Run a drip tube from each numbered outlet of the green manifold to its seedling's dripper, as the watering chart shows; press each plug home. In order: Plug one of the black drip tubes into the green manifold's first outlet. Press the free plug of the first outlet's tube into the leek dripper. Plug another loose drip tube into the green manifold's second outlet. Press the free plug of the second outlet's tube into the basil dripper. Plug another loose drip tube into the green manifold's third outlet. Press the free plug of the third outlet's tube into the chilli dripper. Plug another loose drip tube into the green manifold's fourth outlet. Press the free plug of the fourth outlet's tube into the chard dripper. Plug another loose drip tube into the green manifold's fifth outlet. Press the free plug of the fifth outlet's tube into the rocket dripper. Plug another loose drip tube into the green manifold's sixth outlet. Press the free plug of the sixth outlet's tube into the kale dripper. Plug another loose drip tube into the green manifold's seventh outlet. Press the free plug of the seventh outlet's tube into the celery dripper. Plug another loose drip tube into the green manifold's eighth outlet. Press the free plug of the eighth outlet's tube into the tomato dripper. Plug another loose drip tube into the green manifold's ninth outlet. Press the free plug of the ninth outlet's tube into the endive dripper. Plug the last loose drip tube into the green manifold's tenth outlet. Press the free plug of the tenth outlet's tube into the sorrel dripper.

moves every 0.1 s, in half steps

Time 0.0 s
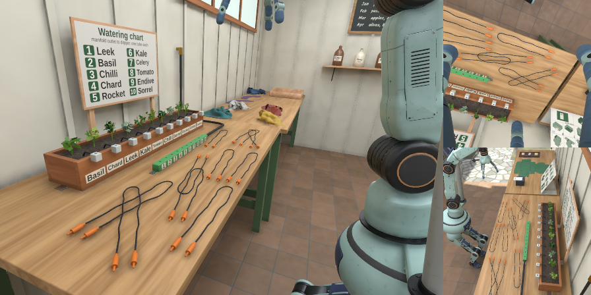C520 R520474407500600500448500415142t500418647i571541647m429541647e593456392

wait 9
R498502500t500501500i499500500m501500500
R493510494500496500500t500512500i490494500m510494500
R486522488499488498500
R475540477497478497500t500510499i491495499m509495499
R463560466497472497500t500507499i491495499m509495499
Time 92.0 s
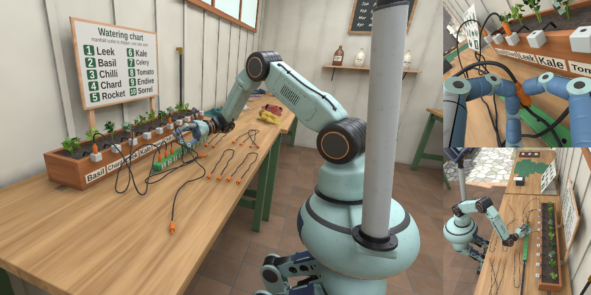C520 R457574491417512445478583551007t500490631i512509633m491499632e541500478

R507454529
R512480549
R514510559
R512530557
R509548537
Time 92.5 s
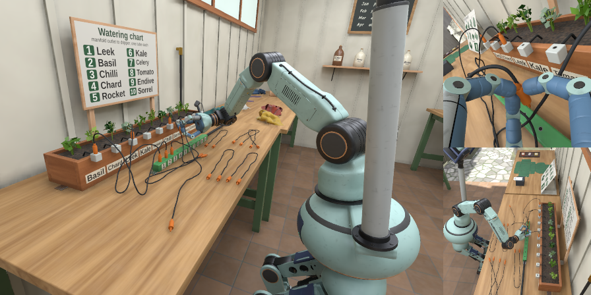C520 R460571503418512445478583551007t500490631i512509633m491499632e544503483

R504556517
R501552504
R500544498
R497528489
R493514478
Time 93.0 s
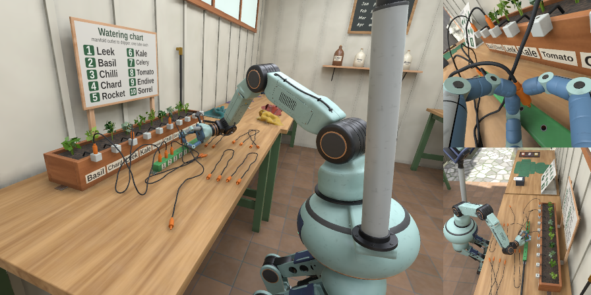C520 R461583505417512445478583551007t500490631i512509633m491499632e542512487

R491506463
R489502452
R489500454
R489500460
R493500471
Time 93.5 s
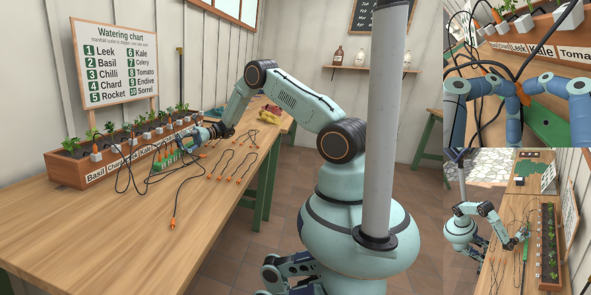C520 R458584494417512445478583551007t500490631i512509633m491499632e539507482

R498502485
R498504493
R497506495
R499506498
R500506498
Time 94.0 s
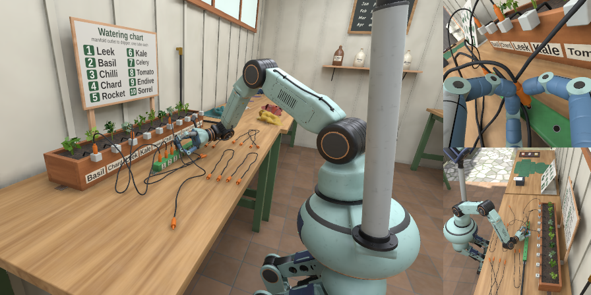C520 R457585491417512445478583551007t500490631i512509633m491499632e538507482

R500506500
hold
Rt500506497i488491491m511500493
Rt500507496i486490490m512500492
Ri485489489m513499491
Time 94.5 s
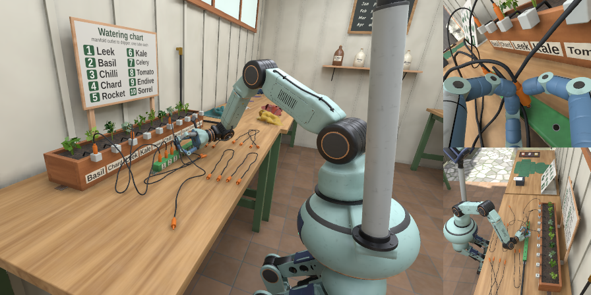C520 R457585491417512445478583551006t500490631i511509633m491499631e538508482

R500506500t500507495
R500512500
R500518500
R500522500
R498528500
